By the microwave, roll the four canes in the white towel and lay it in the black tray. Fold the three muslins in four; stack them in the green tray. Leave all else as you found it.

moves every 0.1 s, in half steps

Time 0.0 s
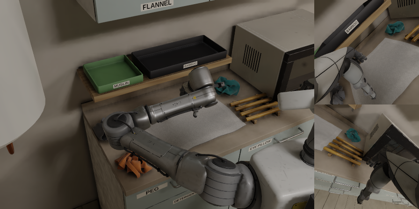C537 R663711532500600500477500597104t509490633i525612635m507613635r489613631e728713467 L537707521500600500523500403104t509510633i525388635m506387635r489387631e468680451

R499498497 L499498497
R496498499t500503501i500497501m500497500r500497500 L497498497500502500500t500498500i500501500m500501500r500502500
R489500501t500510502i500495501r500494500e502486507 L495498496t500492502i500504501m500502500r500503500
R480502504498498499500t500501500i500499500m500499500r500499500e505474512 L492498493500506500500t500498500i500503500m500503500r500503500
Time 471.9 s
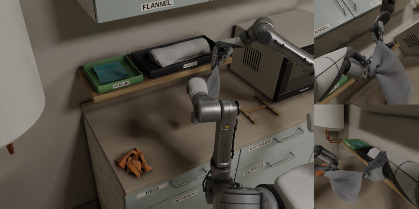C537 R560668537467591475417485554000t519552634i527559637m507551636r488551632e665662492 L537681508493575566510566426000t519447631i529437636m507441634r489446631e556742435

R499474502525480489500t505538478 L510518495505510504500t503473484e474530471
R499476502525482489500t505538478 L509518497505510504500t503473484e471526472
R498478499524484491500t505538478 L509518497503512503500t503473484e471524472
R499480497523484493500t505538478 L508516496501510503500t503473484e468520475
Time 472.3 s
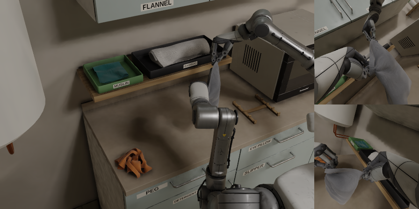C537 R560664539477597489410483540000t519552634i527559637m507551636r488551632e661657492 L540685508495572569503569428000t519447631i529437636m507441634r489446631e550747430

R499482496523484493500t505538478 L509516497501510503500t503473484e467516477
R500486494524484491500t505538478 L511516497501510504500t503473484e467516479
R500488494526484491500t505538478 L511514497501510504500t503473484e466514481
R500488494525484493500t505538478 L509512497501510504500t503473484e464512482
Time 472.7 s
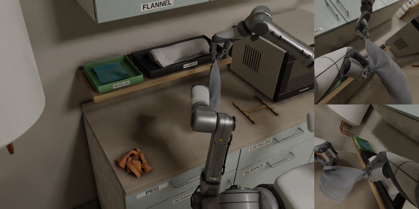C537 R560661539483599503405483526000t519552634i527559637m507551636r488551632e660654491 L542688508498572569496569428000t519447631i529437636m507441634r489446631e544750425

R502488494522486497500t505538478 L509512499501510504500t503473484e464508482
R502492494516490497500t505538478 L507508498501508504500t503473484e465506485
R501494496509494497500t505538478 L505504497501506503500t503473484e472502489
Rt505538478 Lt503473484
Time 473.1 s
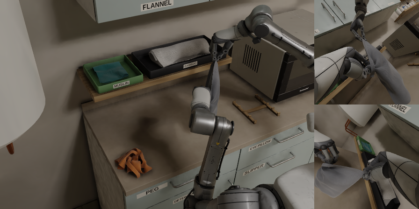C537 R560659539486598516403483515000t519552634i527559637m507551636r488551632e661653491 L543691508501572570489569429000t519447631i529437636m507441634r489446631e537751422

R501496498502498501500t505538478 Lt503473484
Rt505538478 Lt503473484
Rt505538478 Lt503473484
Rt505538478 Lt503473484
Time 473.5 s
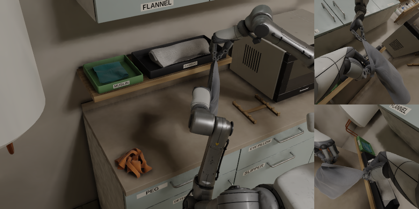C537 R560659539485598517402483514000t519552634i527559637m507551636r488551632e661653491 L543691508501571570489570429000t519447631i529437636m507441634r489446631e537751422

Rt505538478 Lt503473484
Rt505538478 Lt503473484
Rt505538478 Lt503473484
Rt505538478 Lt503473484
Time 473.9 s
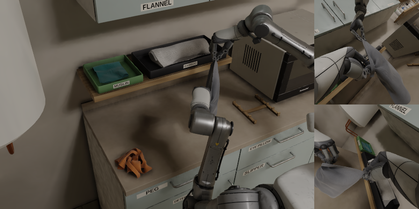C537 R560659539485598516402483514000t519552634i527559637m507551636r488551632e661653491 L543691508501571570489570429000t519447631i529437636m507441634r489446631e537751422

Rt505538478 Lt503473484
Rt505538478 Lt503473484
Rt505538478 Lt503473484
Rt505538478 Lt503473484
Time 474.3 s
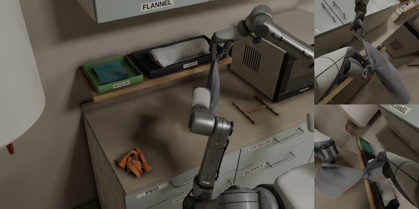C537 R560659539485598516402483514000t519552634i527559637m507551636r488551632e661653491 L543691508501571570489570429000t519447631i529437636m507441634r489446631e537751422

Rt505538478 Lt503473484
Rt505538478 L501498498499500502500t503473484i492525489
Rt505538478 Lt501484491i493517493m500504497r500494501
Rt505538478 Lt497509501i497499498m500490500r500488500
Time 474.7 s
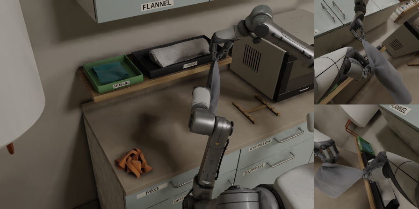C537 R560659539485598516402483514000t519552634i527559637m507551636r488551632e661653491 L543691508500572570489569429000t519447631i526436636m507441634r489445632e536751422

R501498496t505538478 Lt495529503i499485499m500485500r500476500
Rt505538478 Lt494534504i499483499m500478501r500481500
Rt505538478 Lt495528502i499484500m500483501r500489500
Rt505538478 Lt498511501i499494500m500492501r500493500
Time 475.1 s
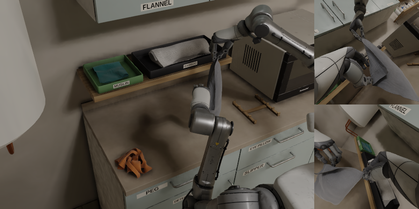C537 R560659539485598516402483514000t519552634i527559637m507551636r488551632e661653491 L543691508500572570488569429042t514478634i525420635m506420635r489423632e536751422

Rt505538478 Lt500502500
Rt505538478 Li500501500
Rt505538478
Rt505538478 Lt500499500
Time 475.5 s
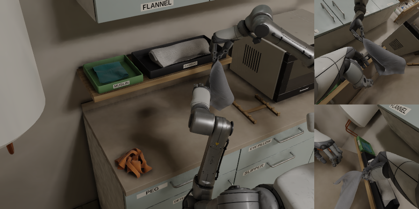C537 R560659539485598516402483514000t519552634i527559637m507551636r488551632e661653491 L543691508500572570488569429045t514480634i525419635m507419635r489418632e536751422

Rt505538478
Rt505538478
Rt505538478
Rt505538478
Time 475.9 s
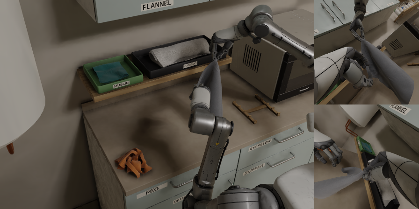C537 R560659539485598516402483514000t519552634i527559637m507551636r488551632e661653491 L543691508500572570488569429045t514480634i525419635m507419635r489418632e536751422

Rt505538478 L500498494e489500496
Rt505538478 L496498486499502502500e473500491
Rt505538478 L490496478501504503500e450498486
Rt505538478 L486494470501506504500e431494480
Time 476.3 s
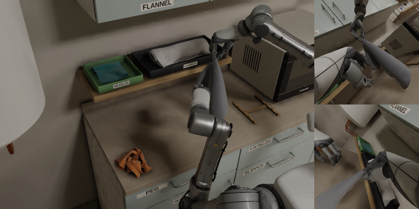C537 R560659539485598516403483514000t519552634i527559637m507551636r488551632e661653491 L543691506501572570487569429045t514480634i525419635m507419635r489418632e531751420

Rt505538478 L486494464498508506500e433492481
Rt505538478 L488494460498510506500
Rt505538478 L491494463498510508500
Rt505538478 L495494469499510508500
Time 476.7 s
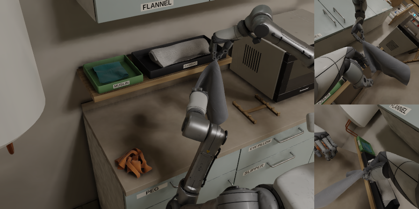C537 R560659539485598516402483514000t519552634i527559637m507551636r488551632e661653491 L540690499502572569480568429045t514480634i525419635m507419635r489418632e520750416

Rt505538478 L499492477499508510500e547506517
Rt505538478 L504498480499508510500t500499500m500501500r500501499e654512551
Rt505538478 L511504485496508513500i500501500e728492575
Rt505538478 L515510486493508515500r500501500e727462571
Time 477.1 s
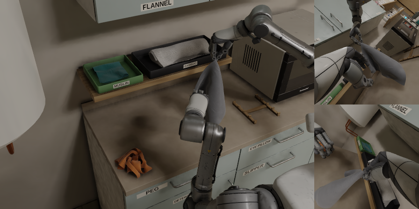C537 R560659539485598516402483514000t519552634i527559637m507551636r488551632e661653491 L539690494500573569470566431044t514479634i525419635m506419635r489419631e544751424

Rt505538478 L514508488494506511500e650458544
Rt505538478
Rt505538478 L499500496
Rt505538478
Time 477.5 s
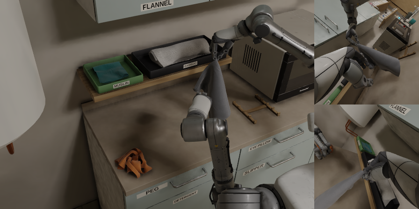C537 R560659539485598516402483514000t519552634i527559637m507551636r488551632e661653491 L541691493499574567465562430043t514479634i525420635m506420635r489419632e563746430

Rt505538478
Rt505538478
Rt505538478
Rt505538478
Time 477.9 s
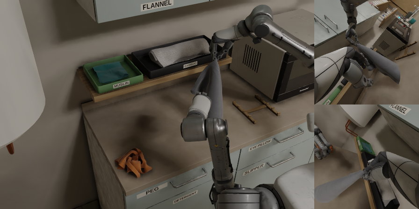C537 R561659539485598516403483514000t519552634i527559637m507551636r488551632e661653491 L541691493499574567465562430043t514479634i525420635m506420635r489419632e563746430

Rt505538478
Rt505538478
Rt505538478
Rt505538478
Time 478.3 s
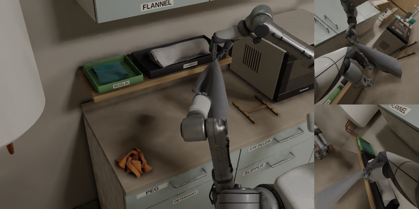C537 R560659539485598516402483514000t519552634i527559637m507551636r488551632e661653491 L541691493499574567465562430043t514479634i525420635m506420635r489419632e563746430

Rt505538478
Rt505538478
Rt505538478
Rt505538478
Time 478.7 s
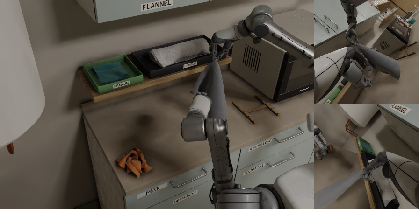C537 R560659539485598516402483514000t519552634i527559637m507551636r488551632e661653491 L541691493499574567465562430043t514479634i525420635m506420635r489419632e563746430

Rt505538478
Rt505538478
Rt505538478
Rt505538478
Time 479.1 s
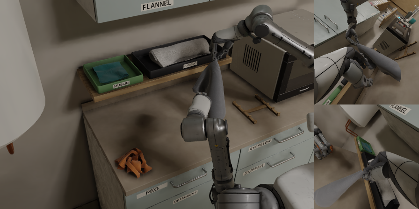C537 R560659539485598516402483514000t519552634i527559637m507551636r488551632e661653491 L541691493499574567465562430043t514479634i525420635m506420635r489419632e563746430

Rt505538478
Rt505538478
Rt505538478
Rt505538478
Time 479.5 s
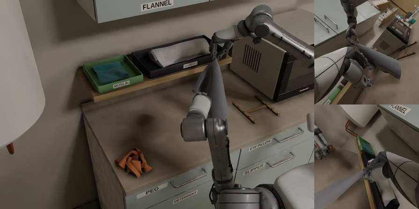C537 R560659539485598516402483514000t519552634i527559637m507551636r488551632e661653491 L541691493499574567465562430043t514479634i525420635m506420635r489419632e563746430

Rt505538478
Rt505538478
Rt505538478
Rt505538478
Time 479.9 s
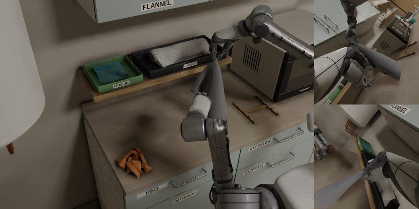C537 R560659539485598516402483514000t519552634i527559637m507551636r488551632e661653491 L541691493499574567465562430043t514479634i525420635m506420635r489419632e563746430

Rt505538478
Rt505538478
Rt505538478
Rt505538478
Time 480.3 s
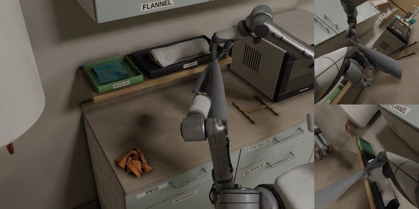C537 R560659539485598516402483514000t519552634i527559637m507551636r488551632e661653491 L541691493499574567465562430043t514479634i525420635m506420635r489419632e563746430

Rt505538478
Rt505538478
Rt505538478
Rt505538478
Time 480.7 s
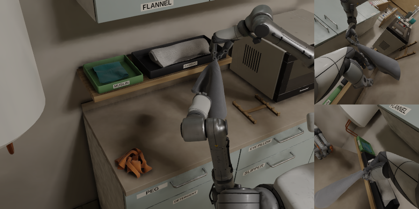C537 R560659539485598516402483514000t519552634i527559637m507551636r488551632e661653491 L541691493499574567465562430043t514479634i525420635m506420635r489419632e563746430

Rt505538478
Rt505538478
Rt505538478
Rt505538478
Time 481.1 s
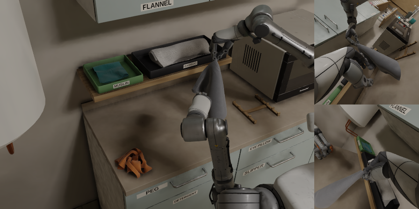C537 R560659539485598516402483514000t519552634i527559637m507551636r488551632e661653491 L541691493499574567465562430043t514479634i525420635m506420635r489419632e563746430

Rt505538478
Rt505538478
Rt505538478
Rt505538478
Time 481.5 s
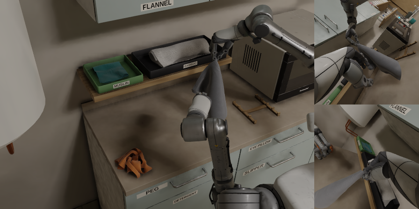C537 R560659539485598516402483514000t519552634i527559637m507551636r488551632e661653491 L541691493499574567465562430043t514479634i525420635m506420635r489419632e563746430

Rt505538478
Rt505538478
Rt505538478
Rt505538478
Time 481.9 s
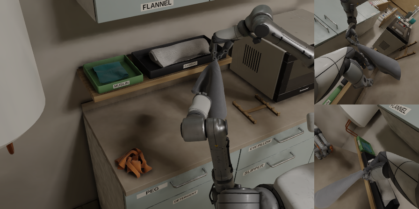C537 R560659539485598516402483514000t519552634i527559637m507551636r488551632e661653491 L541691493499574567465562430043t514479634i525420635m506420635r489419632e563746430

Rt505538478
Rt505538478
Rt505538478
Rt505538478 L501498498
R503498499503498499500t505538478 L504500501499500502500e490506497
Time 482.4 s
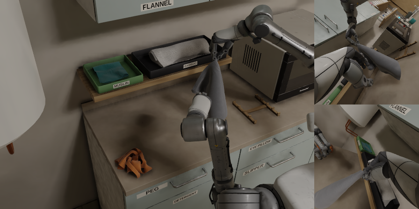C537 R560659539485598516402483514000t519552634i527559637m507551636r488551632e661653491 L541691493499574567465562430043t514479634i525420635m506420635r489419632e563746430

R505498497505494497500t505538478 L508502502499502504500e482510492
R509498499507490498500t505538478 L509504505498502506500e478512489
R511498499509486499500t505538478 L512506508500502506500t500499500i500501500m500501500e479512487
R513498500509484497500t505538478 L517508512500504506500t500499500i500499500r500501500e479514487
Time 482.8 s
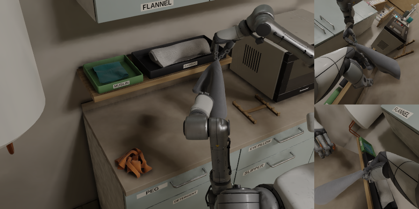C537 R562659539485597520402483505000t519552634i527559637m507551636r488551632e662653491 L544693495496575566462560430042t514478634i525420635m506420635r489419632e559748428

R515498500512482495500t505538478 L519510512499506508500t500497500i500501500e476512488
R515498500512480495500t505538478 L519508512499506510500t500499500i500499500e476510488
R516500501514478496500t505538478 L520510511499504510500i500501500e476510488
R518498502513478498500t505538478 L522510511499504510500i500499500e476510488
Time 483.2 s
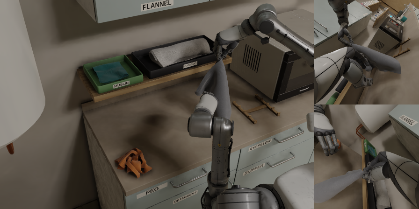C537 R565659540484595527401487490000t519552634i527559637m507551636r488551632e663653491 L547695498493576565455556430041t514477634i525420635m506421635r489420632e555750426

R520500502515476499500t505538478 L520510511501506511500t500498500i500501500e474510490
R518498502515476499500t505538478 L518508510501506511500t500500499i500501500m500501500e472508489
R518500502513478498500t505538478 L519510506501506511500t500501500e470508490
R517498499513480500500t505538478 L518510504500506513500t500501500i500499500r500501500e470506490
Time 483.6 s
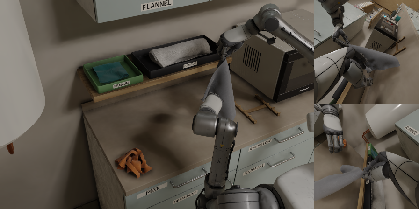C537 R569659542480592534404489473000t519552634i527559637m507552636r488551632e666655491 L551697500490575565448552432040t514477634i525421635m506421635r489420632e549751424

R517498499513482500500t505538478 L518510502501506515500t500499500i501500500e468506490
R517498499513482500500t505538478 L521510500501506515500t500494500i500502500m500501500e466504487
R518502502513480500500t505538478 L521512498503508518500t500499500i500501500e458506487
R518502502513480500500t505538478 L522512497502508520500t500501500e447502487
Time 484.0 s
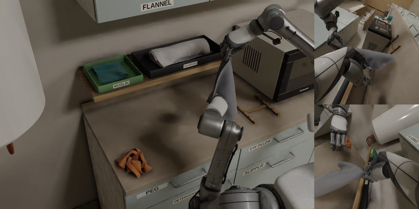C537 R572659543474588539409492459000t519552634i527559637m507552636r488551632e669656492 L555700501483573567438545435036t514474634i525422635m506422635r489421632e542752421

R520500502515480500500t505538478 L525514495504510520500t500501500i500501500e439500487
R521500500514478502500t505538478 L525514493504510520500t500501500i500501500e435496486
R521502500514478502500t505538478 L523514493506510521500e435494486
R521500500514478502500t505538478 L523512493506510521500i500499500r500501500e447494487
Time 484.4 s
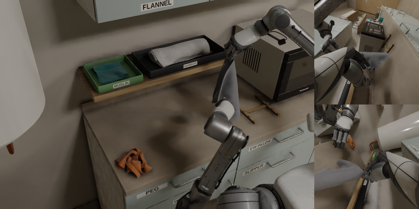C537 R576660544466584544417495445000t519552634i527559637m507552636r488551632e672659492 L560703500476567570428537441037t514476634i525423635m506422635r489421632e529752419

R521502500514480502500t505538478 L523514493507510519500i500500501
R523502501513480504500t505538478 L521512492507510519500
R520502502511482504500t505538478 L520512492507510517500i500501500
R518500502511484504500t505538478 L518510491507510517500
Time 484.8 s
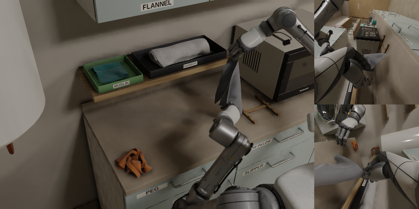C537 R580660545459579546424498435000t519552634i527559637m507552636r488551632e675661492 L564705499473561574421530447037t514476634i525422636m506422635r489422632e524752416

R515500500510486503500t505538478 L515510492506508514500t500499500m500501500
R513502500508486502500t505538478 L513506494507506511500
R509500499506490502500t505538478 L510504495506504508500
R505498497504494501500t505538478 L506504496503504505500
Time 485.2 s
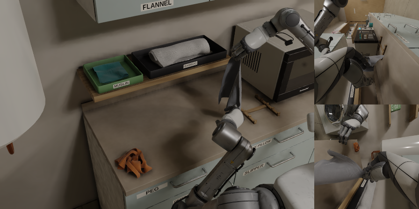C537 R582660545452575546431500428000t519552634i527559637m507552636r488551632e677663492 L567707498471555578416525452036t514475634i525423635m506423635r489422632e523753414

R503498499t505538478 L503502497
R501498498502498501500t505538478
Rt505538478 L501498498500500500500
Rt505538478
